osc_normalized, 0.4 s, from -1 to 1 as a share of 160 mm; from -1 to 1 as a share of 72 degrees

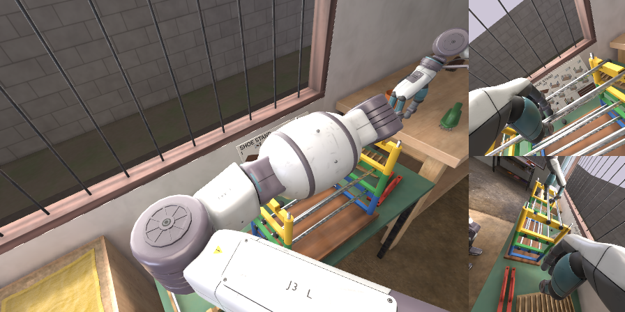R 578 -409 349, -3 -6 -100, 32 95 -7, 21, tips 21 37 153, 34 78 155, 9 78 154. L 566 -2 380, 3 1 -100, -100 -1 -3, 13, tips 21 -41 153, 34 -74 154, 9 -75 154. Base. Camera 211 444 918, 68 -30 -67, -51 -85 -13

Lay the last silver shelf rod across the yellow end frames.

[-0.046, 0.040, -0.343, -0.049, 0.026, -0.210, 0.65, 0.000, 0.000, 0.000, 0.000, 0.000, 0.000, 0.000, 0.000, 0.000, 0.023, 0.170, 0.234, -0.001, 0.000, -0.007, 0.65, -0.001, -0.002, 0.000, 0.000, -0.011, 0.000, 0.000, -0.007, 0.000, 0.000, 0.000, 0.000]
